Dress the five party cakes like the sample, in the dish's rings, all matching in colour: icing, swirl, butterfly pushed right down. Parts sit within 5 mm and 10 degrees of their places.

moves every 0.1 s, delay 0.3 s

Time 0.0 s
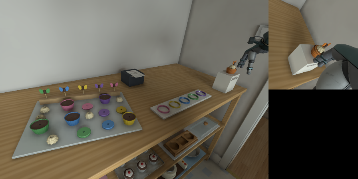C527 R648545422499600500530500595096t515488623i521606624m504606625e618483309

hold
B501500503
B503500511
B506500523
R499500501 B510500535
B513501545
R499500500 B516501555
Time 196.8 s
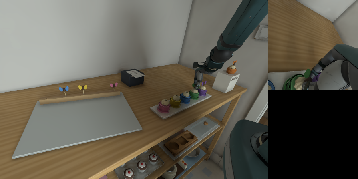C527 R592574421500600500516500599002t516535624i516557625m507545562e583451339

Rt500490500i499511500m500499505
Rt500493500i499509500m500499504
Ri499505500m499499508
Rm499500506
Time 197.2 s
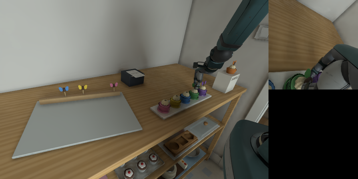C527 R592574421500600500516500599010t516529624i516563625m507545563e583451339

Rm500500503
Rm500500502
R505497503500501500500m500500502
R510495506500502500500
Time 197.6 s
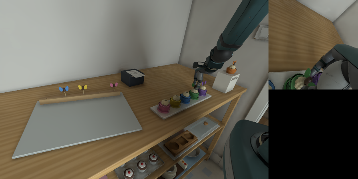C527 R592574421500600500516500599016t516525624i515568625m506544571e583451339

R514496509500502500500m500500502
R514498511500502500500m500500502
R510499511
R505499510
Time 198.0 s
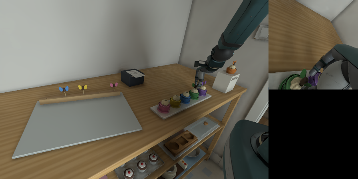C527 R595572423500600500518500598016t516525624i515568625m506544573e584452339

R502500506
R501500502500500500500
hold
R500500500
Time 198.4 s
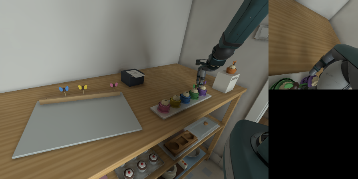C527 R598572427500600500519500598016t516525624i515568625m506544574e585453341

R500499500
R501491498
R499482496
R486480494500498500500
R469483493500494500500
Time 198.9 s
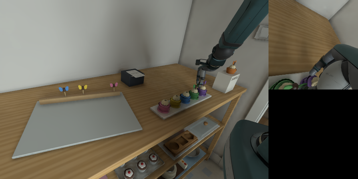C527 R598572427500600500519500598016t516525624i515568625m506544574e585453340

R454489492500491500500
R446494490500489500500
R442498489500488500500
R440500490500487500500
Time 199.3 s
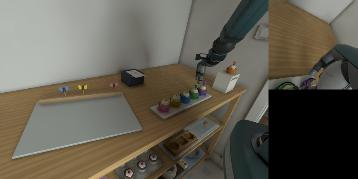C527 R590564425500600500513500599016t516525624i515568625m506544574e581448334

R439501490499487500500
R439500490499488501500
R439499489500488501500
R439500489500487501500
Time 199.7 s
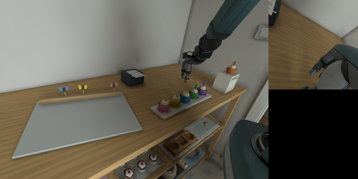C527 R567564421501600500496500600016t516525624i515568625m506544574e573446332

R438500489500487500500
R438500489500487500500
R438500489500487501500
R439500488500488501500
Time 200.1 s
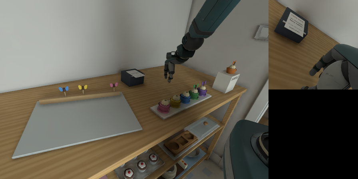C527 R543564416500600500478500597016t516525624i515568625m506544574e565446331

R439500488500488501500
R439500488500488501500
R439500489500488500500
R439501488500489500500
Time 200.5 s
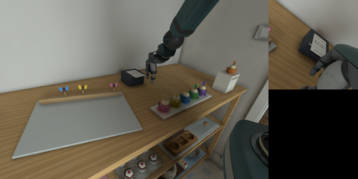C527 R519563412500600500460500592016t516525624i515568625m506544574e557448331

R439500488500489501500
R439500488500490501500
R439500488500490501500
R440500488500490500500
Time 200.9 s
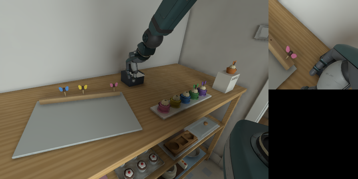C527 R495564408501600500446500584016t516525624i515568625m506544574e547452332

R440500488500491500500
R441500488500491501500
R441500488500492501500
R441500488500492501500
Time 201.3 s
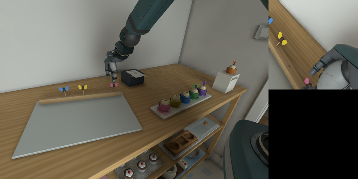C527 R471563404501600500434501575016t516525624i515568625m506544574e536458332

R441501488500492501500
R442502489501492501500
R447504490501493501500
R455506491500495501500
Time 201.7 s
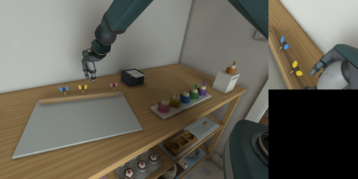C527 R446564400501600500425501567016t516525624i515568625m506544574e525467333

R467509493500497501500
R479511495500498501500
R490507498
hold
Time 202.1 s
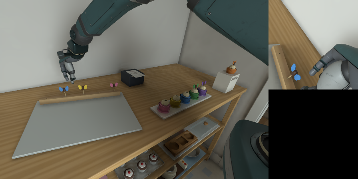C527 R426566396500600500420501560016t516525624i515568625m506544574e515479334

hold
R500500499
R499501500
R499506500
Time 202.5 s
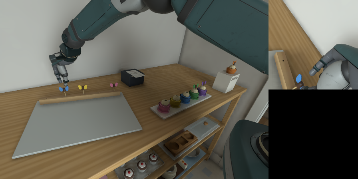C527 R422568395500600500419500559016t516525624i515568625m506544574e514481334

R500512501
R500516501
R500516500
R500513500
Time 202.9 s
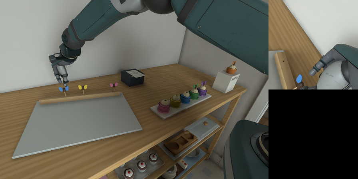C527 R422570395500600500419500559016t516525624i515568625m506544574e513483334

R500510500
R500505500
hold
hold
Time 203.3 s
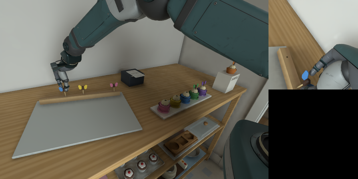C527 R422576395500600500419500559016t516525624i515568625m506544574e512486335

hold
Rt500505500i500495500
hold
Ri500495500
Rt499504500i500494500
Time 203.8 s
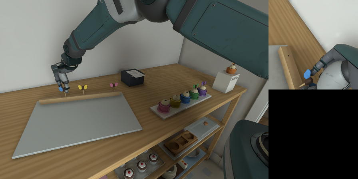C527 R422577395500600500419500559015t516526624i515568626m506544574e512486335

Rt499504500i500495500
Ri501494500
Rt500504500i501494500
Rt500504500i501494500
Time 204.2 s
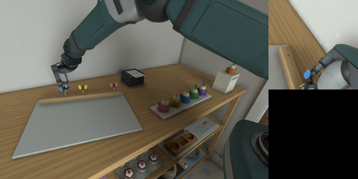C527 R422577395500600500419500559006t515531624i515560626m506544574e512486335

Rt500501499i500498499
Rt501505498i501494497m500500499
Rt501509497i501491496m500500497
Rt501511497i501490497
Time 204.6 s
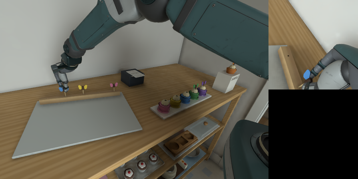C527 R422577395500600500419500559003t515533625i516557626m506544574e512486335

R500497500m500500497
R500491500m500500497
R500482500m500500497
R500473500m500500497
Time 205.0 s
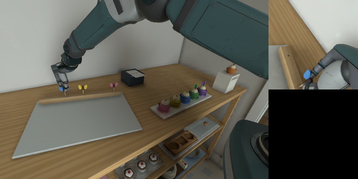C527 R422576395500600500419500559001t515534624i516556626m506544571e512486335

R504464500
R511457501i502491496m500500497
R522457502500502500500
R535462504500504500500
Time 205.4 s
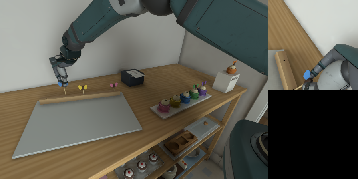C527 R422566395500600500419500559001t515534624i516556626m506544568e514480333

R546472505500505499500m500500497
R552483505499506499500
R555492506499507499500
R557497507500507499500
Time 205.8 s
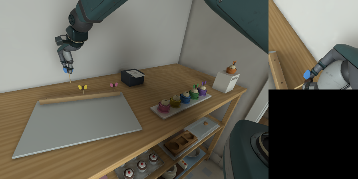C527 R435550396499600501422499562001t515534624i517556625m506544565e524465330

R558500507500507499500
R558500507500508499500
R557501507499508499500
R557500507500509499500
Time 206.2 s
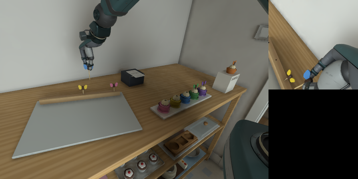C527 R458548398499600501428499570001t515534624i517556625m506544563e537454327

R558500507500509500500
R559500507500510499500
R558501507499510499500
R558501507499510499500
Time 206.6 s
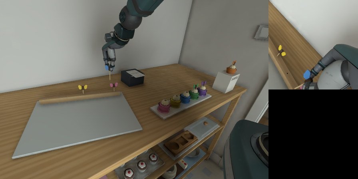C527 R481548400499600501438499578001t515534624i517556625m506544563e549446323

R558500507500511499500
R559500507500511499500t503510497m500501499
R559500508500512499500
R559500508500512499500
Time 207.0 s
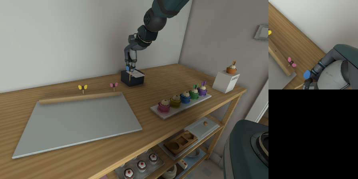C527 R505548402499600500450500587001t515534624i517556625m506544563e558442319

R559500508500512499500
R559500507500513499500
R559500507500513499500
R560501507500513499500
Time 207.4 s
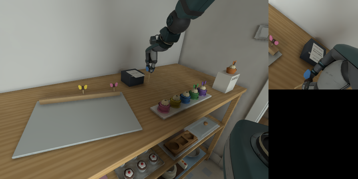C527 R528548405500600500465500594002t516534624i517556625m506545562e566440315

R560501508500514499500
R560501508500514499500
R557502507500513499500
R552504506500512499500
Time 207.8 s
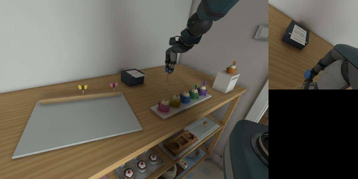C527 R551548407499600500484500599002t516534624i517556625m506545562e571438313

R543506505500509499500
R531508504500507499500
R519507502
R510504501
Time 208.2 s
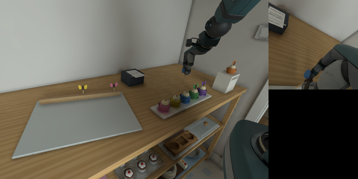C527 R571550409500600500500500600002t516534624i517556625m506545562e575439314

hold
hold
hold
hold
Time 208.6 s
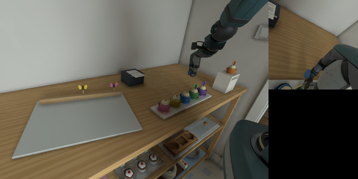C527 R576552409500600500503500600002t516534624i517556625m506545562e576439316

R500508501
R500517501t500510497
R500523501
R500524501
R500521500
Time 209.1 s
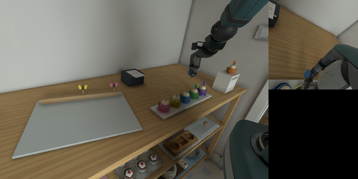C527 R576554410500600500503500600002t516534624i517556625m506545562e576440318

R500519499
R500518499
R500518500
R499517500
